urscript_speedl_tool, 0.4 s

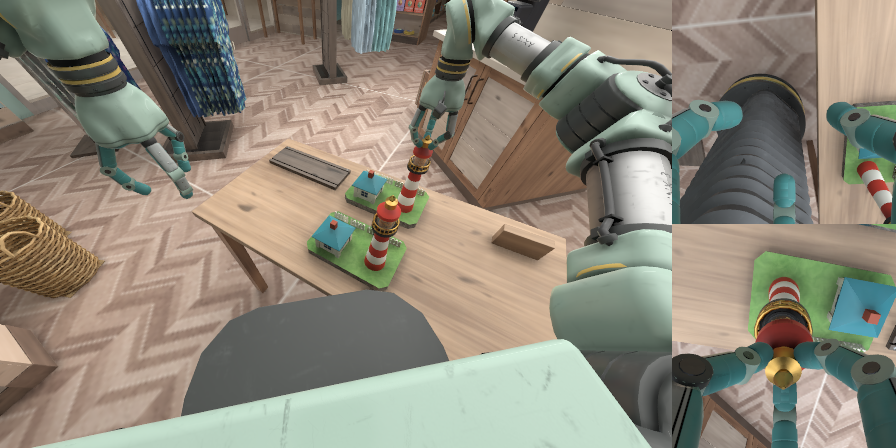R 235 327 527, 0 100 -2, -63 1 78, 18, tips 0 -17 146, 15 8 146, -15 9 146. L -288 262 300, -1 100 0, 11 0 99, 68, tips 0 42 147, 37 -21 147, -37 -21 147. Base. Camera 1340, 0 79 62, 100 0 0

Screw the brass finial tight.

speedl(in_tool([0.002, 0.001, 0.000, 0.00, 0.01, 0.32]), a=5) # right
rq_move(248) # right
set_thumb([0.000, 0.000, 0.000]) # right
set_index([0.000, 0.000, 0.000]) # right
set_middle([-0.002, -0.001, 0.002]) # right
speedl(in_tool([0.000, 0.000, 0.000, 0.00, 0.00, 0.00]), a=5) # left
rq_move(133) # left
set_thumb([0.000, 0.000, 0.000]) # left
set_index([0.000, 0.000, 0.000]) # left
set_middle([0.000, 0.000, 0.000]) # left
set_base([0.000, 0.000, 0.000])
